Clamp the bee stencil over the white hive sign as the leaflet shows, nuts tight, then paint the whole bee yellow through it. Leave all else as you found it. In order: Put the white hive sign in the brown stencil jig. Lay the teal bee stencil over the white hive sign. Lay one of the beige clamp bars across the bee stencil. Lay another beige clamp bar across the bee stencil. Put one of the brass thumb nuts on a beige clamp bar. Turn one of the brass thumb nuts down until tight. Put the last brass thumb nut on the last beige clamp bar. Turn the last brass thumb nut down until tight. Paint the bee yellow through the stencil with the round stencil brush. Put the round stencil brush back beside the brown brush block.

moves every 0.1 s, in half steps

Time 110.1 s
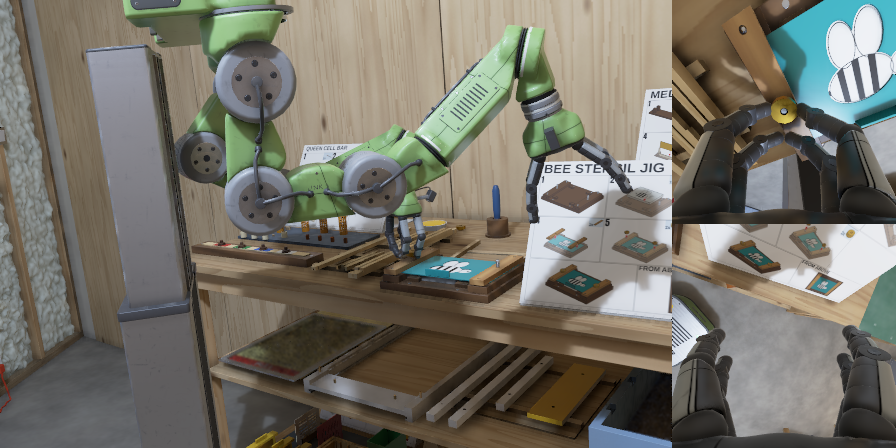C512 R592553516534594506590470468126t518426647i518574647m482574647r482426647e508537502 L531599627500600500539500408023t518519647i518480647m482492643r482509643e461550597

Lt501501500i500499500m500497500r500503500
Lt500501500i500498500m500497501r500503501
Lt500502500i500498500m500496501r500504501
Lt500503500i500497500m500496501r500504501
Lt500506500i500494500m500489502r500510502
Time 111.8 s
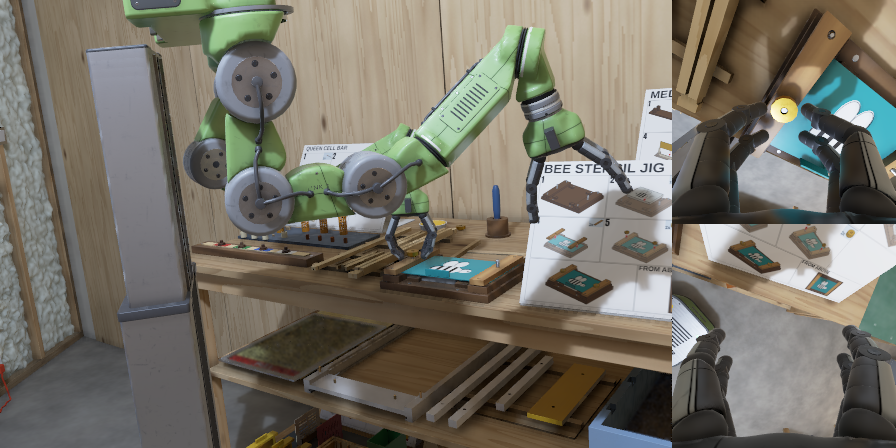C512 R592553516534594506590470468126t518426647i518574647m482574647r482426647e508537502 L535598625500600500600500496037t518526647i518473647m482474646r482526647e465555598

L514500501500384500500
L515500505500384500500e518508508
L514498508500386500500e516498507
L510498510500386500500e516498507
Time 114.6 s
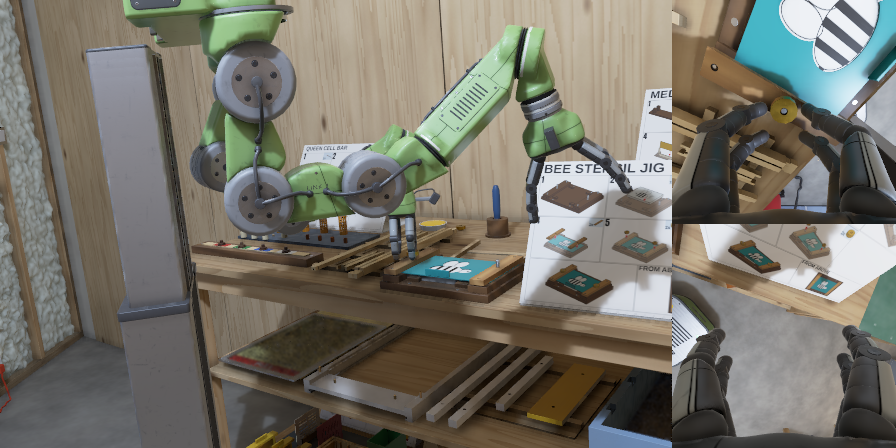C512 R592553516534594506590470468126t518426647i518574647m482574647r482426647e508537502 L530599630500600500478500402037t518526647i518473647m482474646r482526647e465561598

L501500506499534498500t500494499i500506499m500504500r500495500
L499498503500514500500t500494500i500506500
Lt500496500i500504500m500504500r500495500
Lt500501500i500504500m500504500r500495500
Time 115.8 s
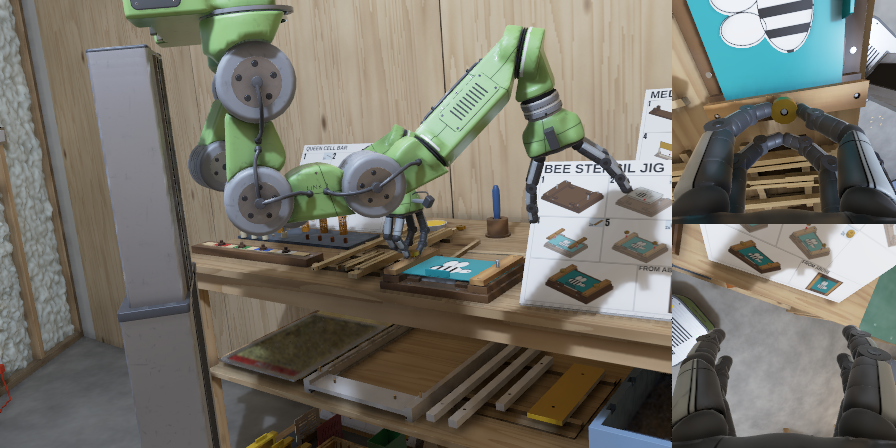C512 R592553516534594506590470468126t518426647i518574647m482574647r482426647e508537502 L532599633500600499417499444021t518519646i518481646m482494642r482505641e466558599

Re503502501 L516498507502620499500t500485495i500521492m500505498r500495498e510472506
L515498503502620499500t500487496i500518494m500503499r500498500
L516498500499620498500t500489496i500515495m500501500r500500501
L516498496500620500500t500491497i500512496m500497501r500503501
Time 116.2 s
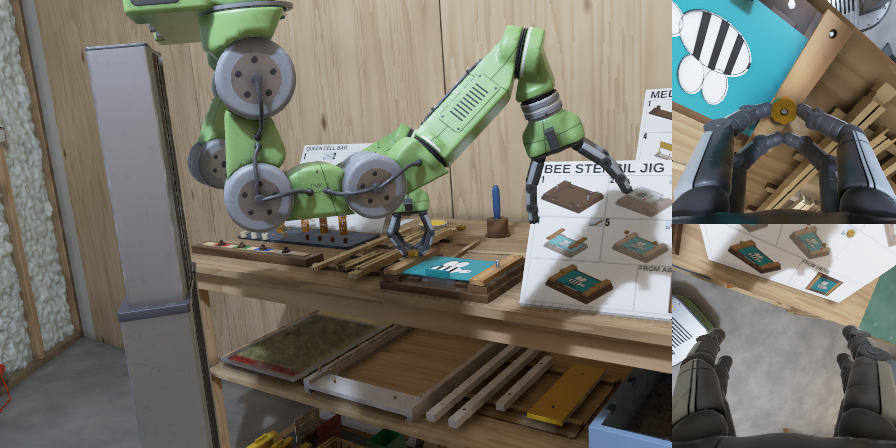C512 R592553516534594506590470468126t518426647i518574647m482574647r482426647e508537502 L536599633499600499403500526022t518519647i518481646m482492643r482506642e468553600

L516498491500620500500t500494498i500509498m500495502r500505502
L514500488501620497500t500495498i500507498m500493502r500507502
L510500485499620498500t500496498i500506498m500493502r500507502
L506498483500620500500t500495499
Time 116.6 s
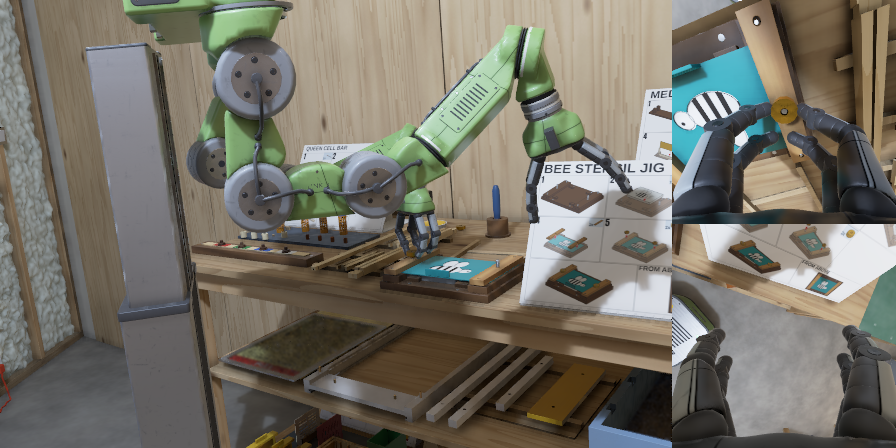C512 R592553516534594506590470468126t518426647i518574647m482574647r482426647e508537502 L539599631499600500457500590024t518520646i518480647m482485645r482513644e469550600

L503500482500622500500t500492498i500511497m500502500r500499500
L499500482499620498500t500488496i500516494m500509497r500491497e494500494
L495500482499620498500t500485494i500522491m500514494r500486494e492508493
L492498482502620499500t500487495i500518493m500509496r500491496e492506493
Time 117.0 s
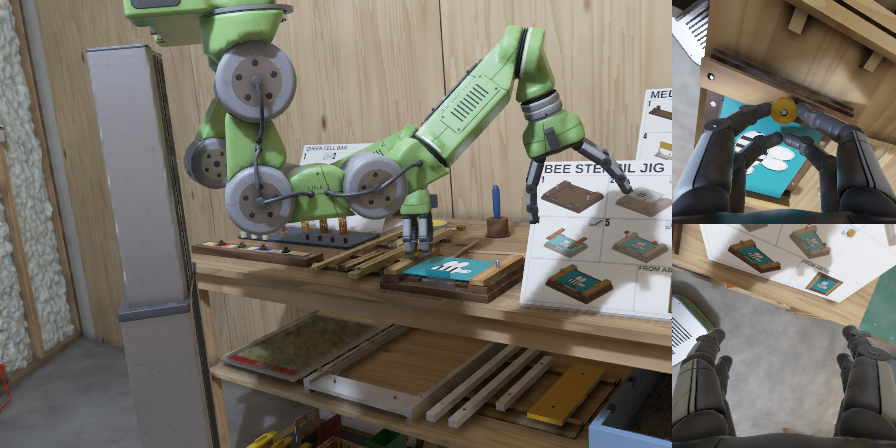C512 R592553516534594506590470468126t518426647i518574647m482574647r482426647e508538502 L539599627500600500540500591022t519519646i518480646m482493642r482506642e468549599

L488498484502620499500t500490497i500515495m500501500r500499500e489502493
L485498486500620500500t500492498i500512497m500497502r500503502e487504494
L482498489500622500500t500493498i500510497m500495502r500505502e487504494
L480500493500622500500t500494498i500507498m500494502r500506502e485502495
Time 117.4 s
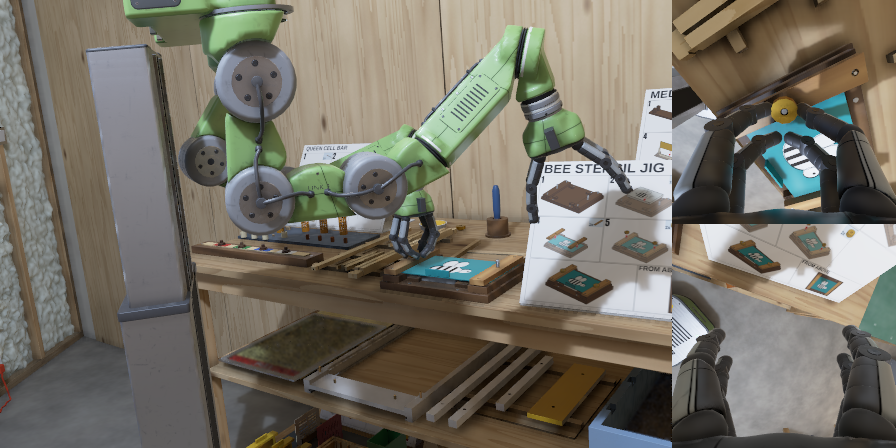C512 R592553516534594506590470468126t518426647i518574647m482574647r482426647e508538502 L536599625500600500596500529023t519519647i518480647m482490644r482509643e465549598

L480500498500620500500t499495498i500506498m500494502r500506502e486502496
Re503498501 L480500502500620500500t499496499i501505499m500494502r500506502e489508497
L480500505500620500500i501505499e490506499
L482500508500622500500t500494499i501508498m500501500r500499500e492500498
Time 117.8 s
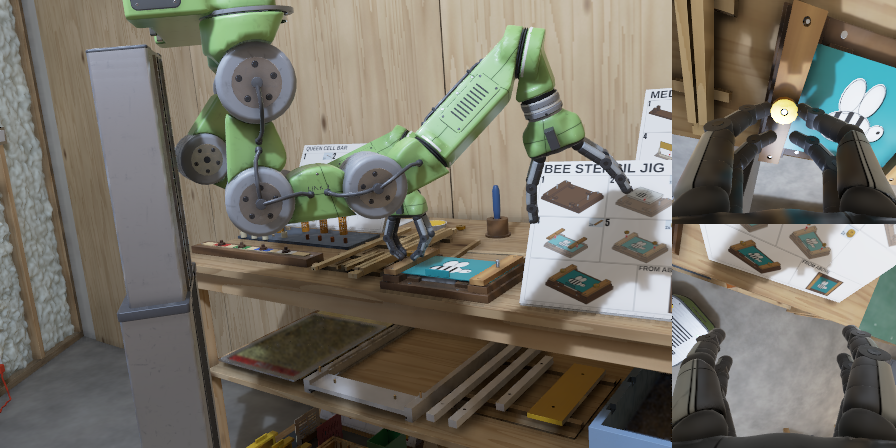C512 R592553516534594506590470468126t518426647i518574647m482574647r482426647e508537502 L532599625501600500585500447024t518520647i518480647m482484646r482515645e462550597

L484500512500622500500t500493498i501510497m500503499r500497499e496498500
L486500512500614500500i501510497e498496501
L492500509500572500500t500494498i501507498m500500499r500500499
L495500503500528500500t500496498i500505498m500499500r500501500
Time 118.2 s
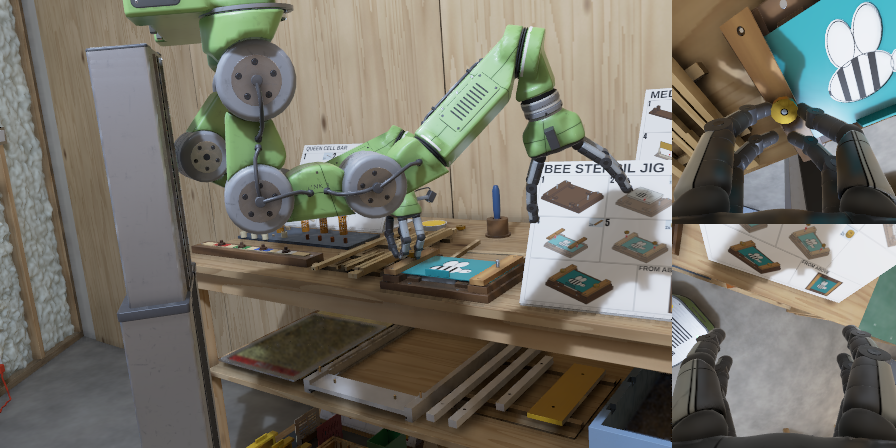C512 R592553516534594506590470468126t518426647i518574647m482574647r482426647e508537502 L531599628500600499535499406023t518520647i518480647m482486644r482512644e461549596

L497500499t500499499i500502499
Lt500501500i500499500
Li500499500m500499500r500501500
Lt500502500i500498500m500498500r500502500
Lt500502500i500498500m500497500r500503500
Lt500505500i500495500m500493501r500508501
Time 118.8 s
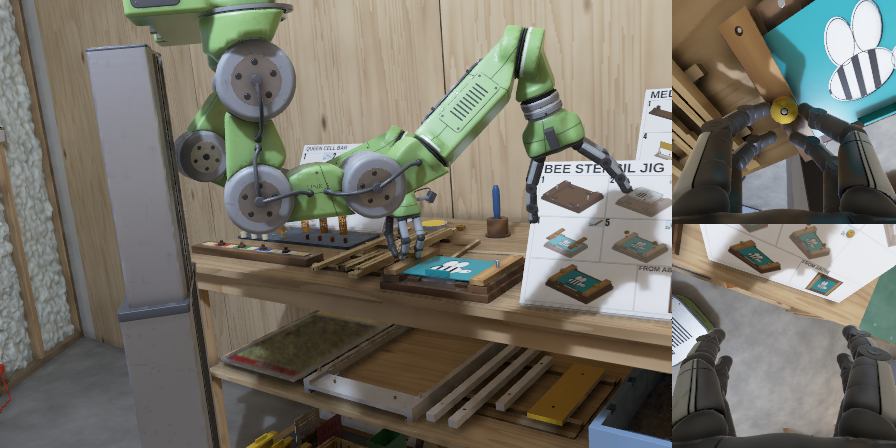C512 R592553516534594506590470468126t518426647i518574647m482574647r482426647e508537502 L530599628500600499535499406029t518523647i518477647m482483645r482515644e461549596

Lt500505500m500491502r500510502
Lr500509502
Lm500495501r500506501
Lm500497500
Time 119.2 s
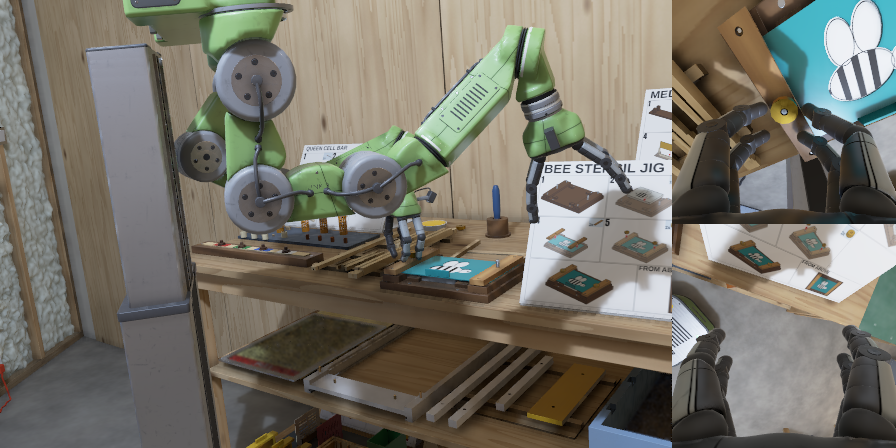C512 R592553516534594506590470468126t518426647i518574647m482574647r482426647e508537502 L531599628500600500535499406037t518527647i518474647m482475647r482525646e461549596

Lr500502500
L499498498500492500500
L501496495500454500500
L506496490500414500500
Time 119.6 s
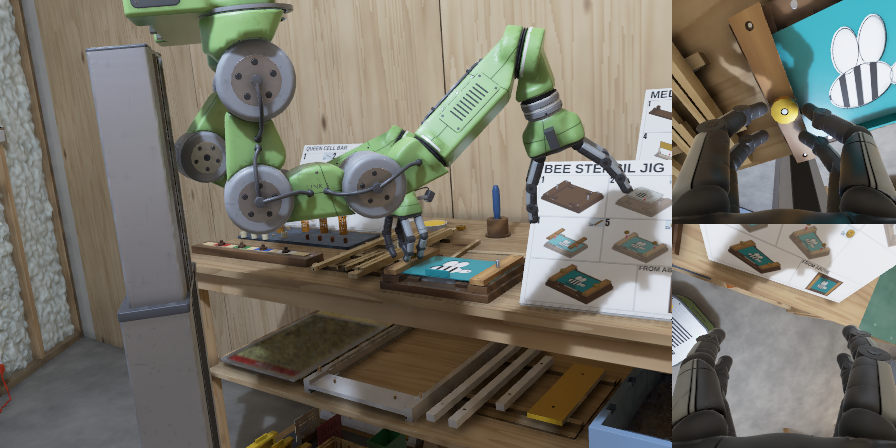C512 R592553516534594506590470468126t518426647i518574647m482574647r482426647e508537502 L531599627500600500554499416037t518527647i518473647m482474646r482526646e461550597

L511498487500390500500t500499499
L512498489500386500500
L514498492500386500500
L516498496500386500500
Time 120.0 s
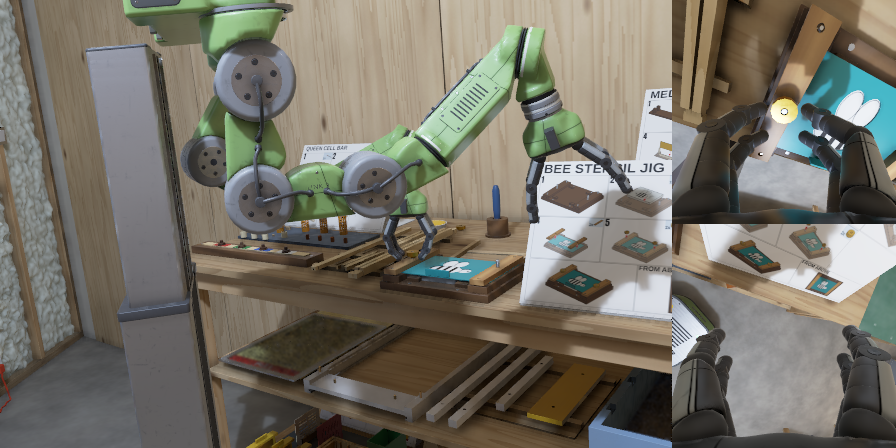C512 R592553516534594506590470468126t518426647i518574647m482574647r482426647e508537502 L534599625501600500598499481036t518526646i518473647m482474646r482526646e464554597

L515498498500386500500
L515498503500384500500
L515500505500384500500
L512500509500384500500e521508509
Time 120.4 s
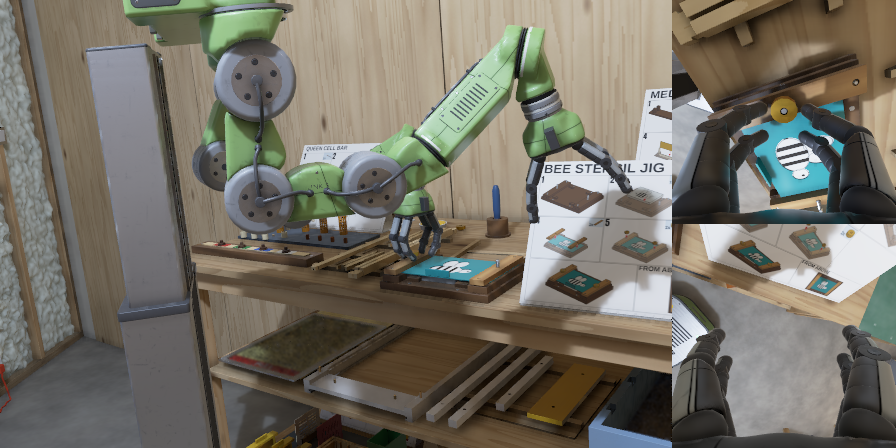C512 R592553516534594506590470468126t518426647i518574647m482574647r482426647e508537502 L537599626500600501580500560036t518526646i518473647m482474646r482526646e468558599

L510498513500386500500e517498509
L508498514500386500500e514496508
L504498516500386500500e512500509
L500500516500386500500e508500507
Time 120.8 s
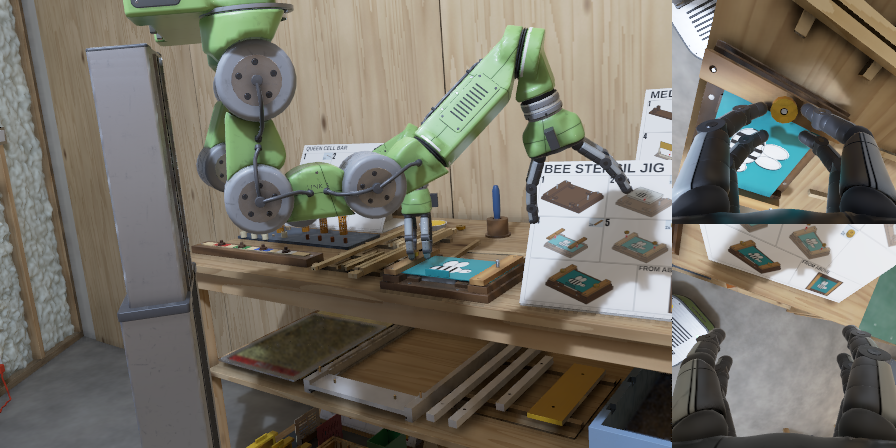C512 R592553516534594506590470468126t518426647i518574647m482574647r482426647e508537502 L539599629500600500511500599036t518526646i518473647m482474646r482526646e471558600

L496498516500386500500e506500506
L493498516500386500500e503500505
L490498515500384500500e500500504
L489498513500384500500e497498502
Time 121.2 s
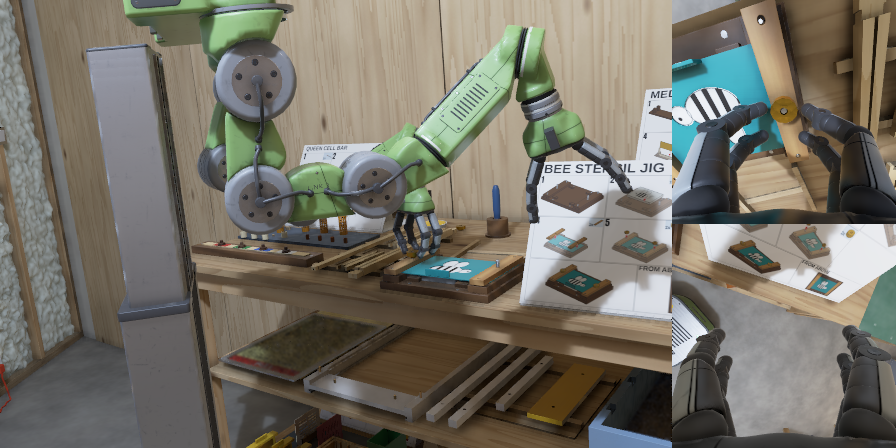C512 R592553516534594506590470468126t518426647i518574647m482574647r482426647e508537502 L538599632499600500435500576036t518526646i518473647m482474646r482526646e471558601

L484500509500386500500e493500500
L482500508500386500500e490502499
L481498504500386500500e489502497
L482498501500384500500e489502497
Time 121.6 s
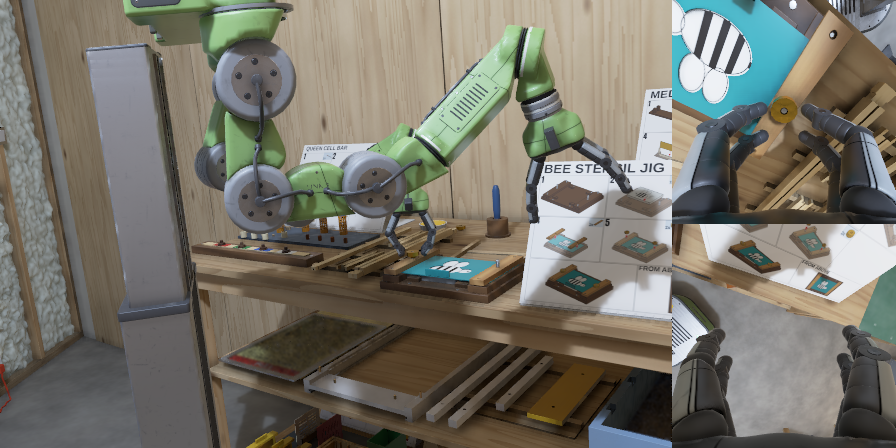C512 R592553516534594506590470468126t518426647i518574647m482574647r482426647e508537502 L535598634500600500400500504036t518526646i518473647m482474646r482526646e469558601

L482500497500384500500e486500496
L483500494500386500500e485500495
L482498489500386500500e487504494
L483500487500384500500e488510491
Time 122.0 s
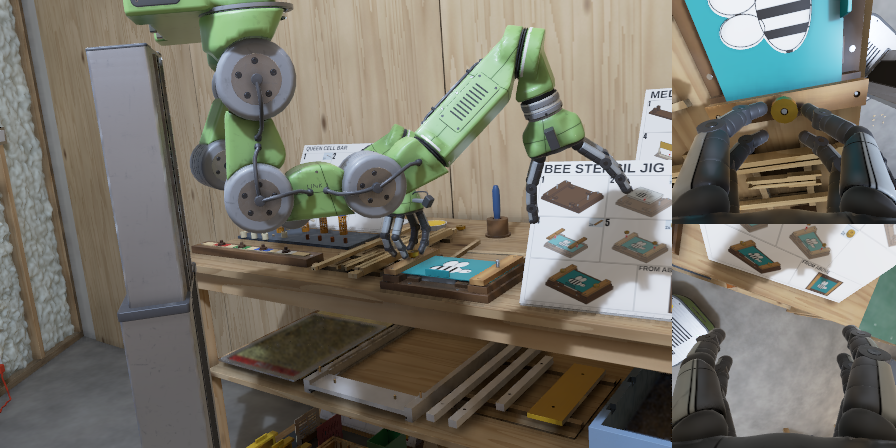C512 R592553516534594506590470468126t518426647i518574647m482574647r482426647e508537502 L532599632500600500429500429036t518526646i518473647m482474646r482526646e466559600

L489500485500386500500
L491500484500394500500
L496500489500430500500
hold
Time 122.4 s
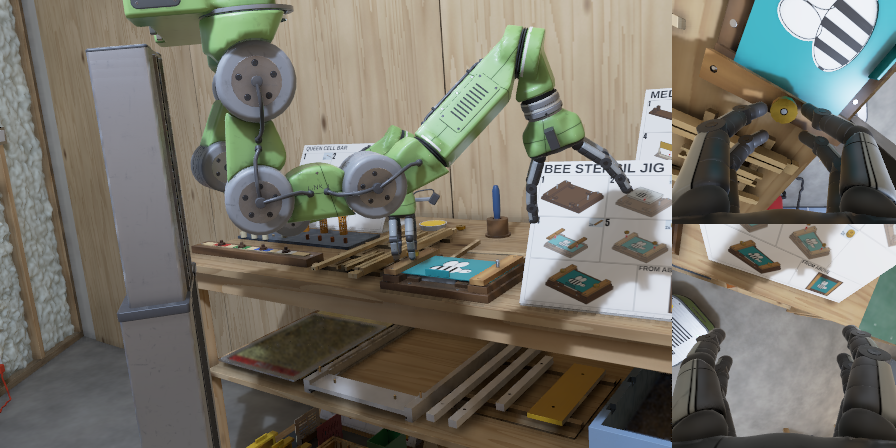C512 R592553516534594506590470468126t518426647i518574647m482574647r482426647e508537502 L530599630500600500483500401036t518526646i518473647m482474646r482526646e465562598

hold
hold
L498498501500500500500t500496500i500506499m500504500r500495500
hold
Lt500496500i500505500m500504500
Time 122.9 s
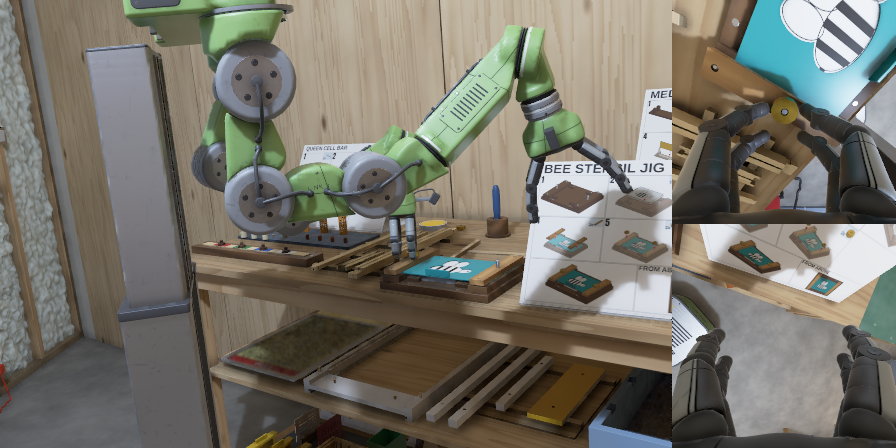C512 R592553516534594506590470468126t518426647i518574647m482574647r482426647e508537502 L530599630500600500483500401030t518523646i518477646m482476646r482523646e465562599

L497500499t500496500i500504500m500504500r500495500
Lt500499500i500504500m500504500
Lt500496499i500507498m500507498r500493498
Lt500484494i500524490m500522491r500478490
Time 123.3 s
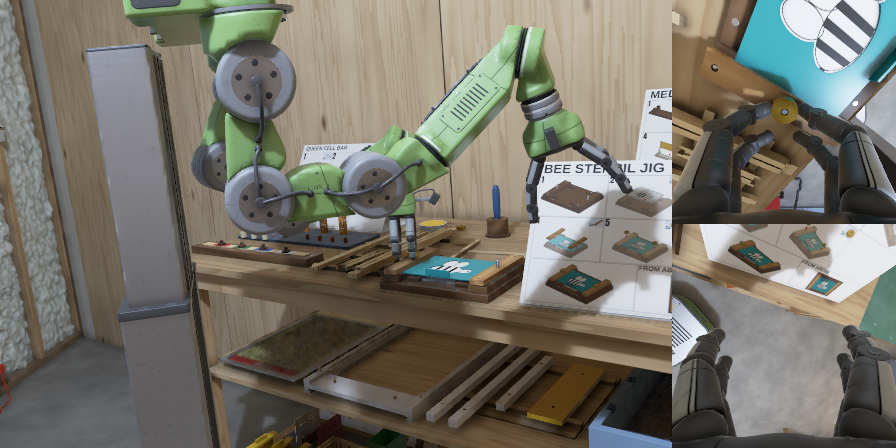C512 R592553516534594506590470468126t518426647i518574647m482574647r482426647e508537502 L530599630500600500483500401026t518522646i518479647m482481646r482518646e465562599

Lt500473487i500538479m500535480r500465480
L499498503500524500500t500471485i500540476m500532480r500468480
L500498509500568500500t500472487i500538479m500523488r500478488
L504498511500602500500t500475489i500535482m500519490r500481490
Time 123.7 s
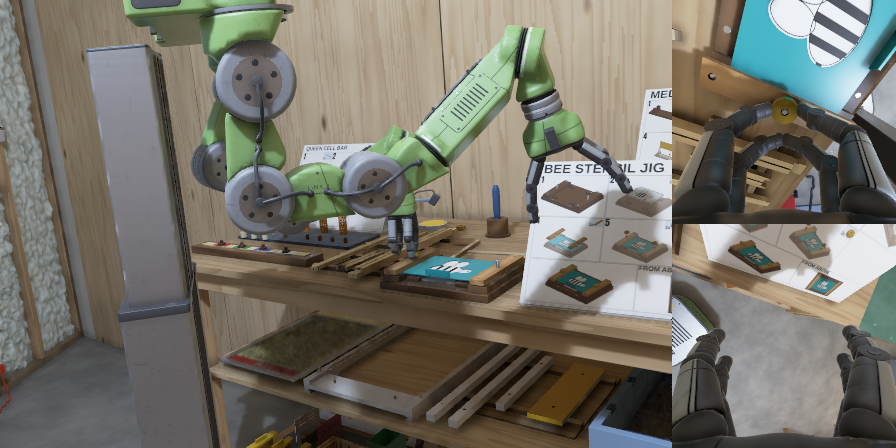C512 R592553516534594506590470468126t518426647i518574647m482574647r482426647e508537502 L531599631500600500463500407021t519519645i518482646m482494640r482504640e465561599

L507498512500614500500t500477490i500533484m500517492r500483492
L510498510500614500500t500479491i500531485m500515492r500485492
L512498509500616500500t500481493i500529487m500513494r500488494
Re503502501 L512498505499616498500t499483494i500526489m500510495r500490495e509474504
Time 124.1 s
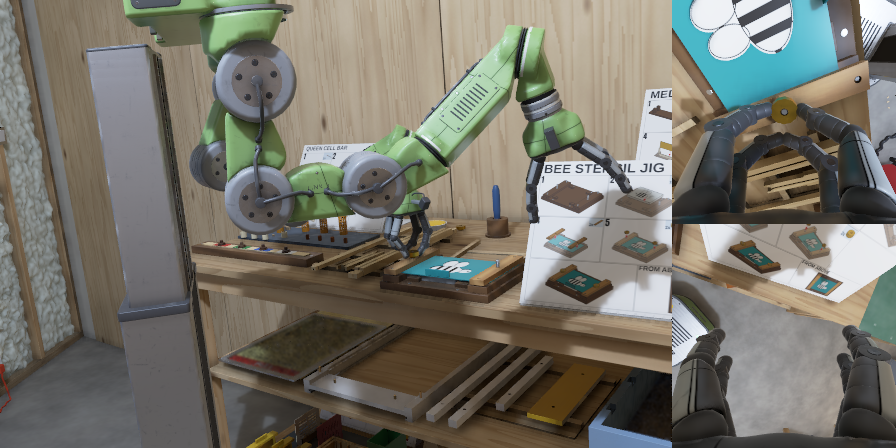C512 R592553516534594506590470468126t518426647i518574647m482574647r482426647e508537502 L533599633499600500407499463022t519519646i518481646m482494642r482505641e467557600

L514498501499616498500t499484494i500524490m500509496r500492496
L512498498502614499500t499486495i500522492m500506497r500494498
L513498495502614499500t500489496i500518493m500503499r500498499
L512500493500614500500t500491497i500516494m500501500r500499500
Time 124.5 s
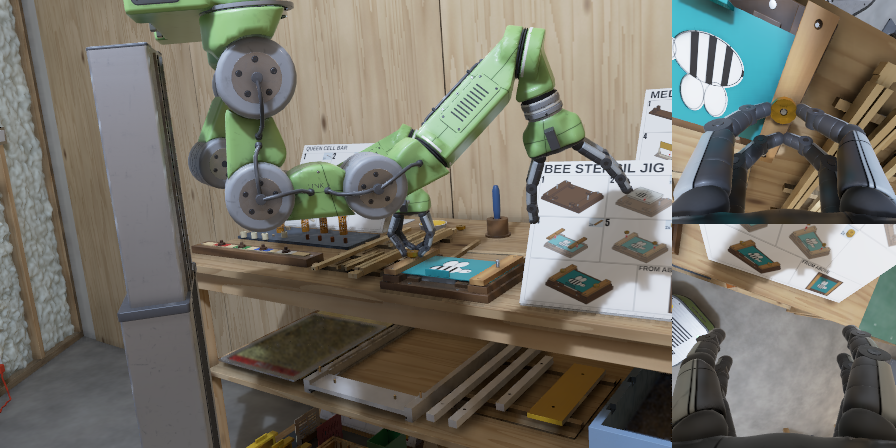C512 R592553516534594506590470468126t518426647i518574647m482574647r482426647e508538502 L536599633499600500410499543023t518519646i518480647m482493642r482505642e469553600

L510500490500616500500t500493498i500514496m500499501r500502501
L508500486499616498500t500494498i500512496m500497501r500503501
L505500485500616500500t500495498i500511497m500496501r500504501
L502500483500616500500t500496498i500509497m500496501r500504501
